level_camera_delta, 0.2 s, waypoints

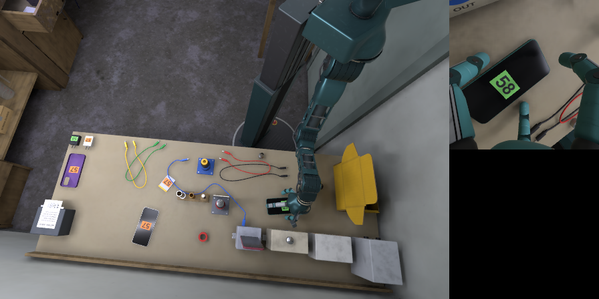R 267 1043 59, -42 91 -3, -51 -21 83, 111, tips 0 -64 153, 55 32 152, -55 32 153. Base. Camera 1072, 1 95 30, 100 -1 0

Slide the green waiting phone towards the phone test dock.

R500501500500500500487t500509500i493496500m507496500 B500500500
